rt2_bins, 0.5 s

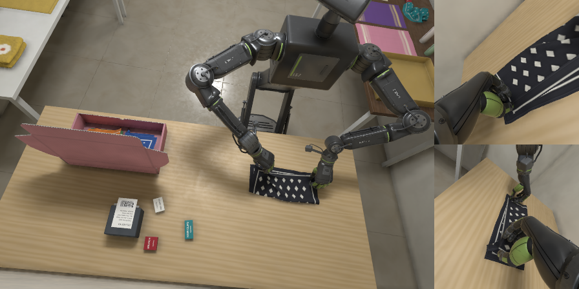R 431 -144 76, 0 -2 -100, 18 98 -2, 30, tips 15 24 124, 21 69 125, 4 69 125, -13 69 121, -28 72 109. L 471 122 17, -2 0 -100, -100 2 2, 10, tips 15 -34 125, 21 -59 125, 4 -59 125, -12 -59 122, -27 -61 109. Base. Camera 841 -415 1082, -43 6 -90, -7 99 10

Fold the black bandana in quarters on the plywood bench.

0 128 128 128 128 128 128 175 128 128 128 128 128 128 128 128 128 128 128 128 128 128 128 128 128 126 128 128 128 231 128 128 128 128 128 128 128 128 128 128 128 128 128 128 128 128 128 128
